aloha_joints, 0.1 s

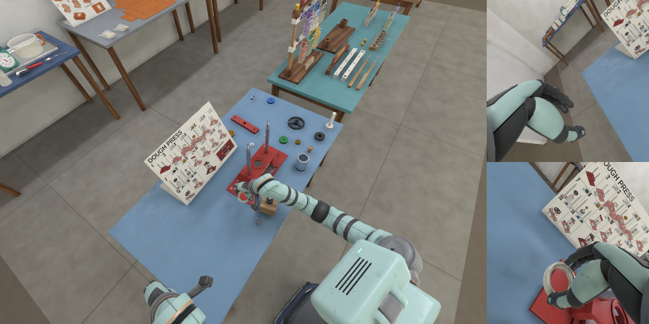R joints 73 19 -14 90 63 -121 64, 666 -83 107, 0 0 -100, 98 21 1, 51, tips 13 9 105, 18 72 105, 3 72 105. L joints 145 93 -81 109 137 -128 110, 498 310 383, 0 0 -100, -93 -37 0, 33, tips 12 -17 104, 17 -62 105, 4 -62 105. Torso joints 104. Base. Camera 325 179 1019, 43 -35 -83, -68 -73 -5
[2.523, 1.625, -1.410, 1.899, 2.396, -2.227, 1.921, 0.41, 0.012, -0.017, 0.104, 0.017, -0.062, 0.105, 0.004, -0.062, 0.105, 1.268, 0.338, -0.248, 1.569, 1.106, -2.115, 1.125, 0.63, 0.013, 0.009, 0.105, 0.018, 0.072, 0.105, 0.003, 0.072, 0.105, 0.104, 0.000, 0.000, 0.000]

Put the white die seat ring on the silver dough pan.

[2.524, 1.625, -1.411, 1.898, 2.397, -2.228, 1.921, 0.41, 0.012, -0.016, 0.104, 0.017, -0.063, 0.105, 0.004, -0.063, 0.105, 1.251, 0.420, -0.162, 1.648, 1.254, -2.244, 1.145, 0.45, 0.014, 0.030, 0.102, 0.017, 0.058, 0.104, 0.003, 0.064, 0.104, 0.104, 0.000, 0.000, 0.000]
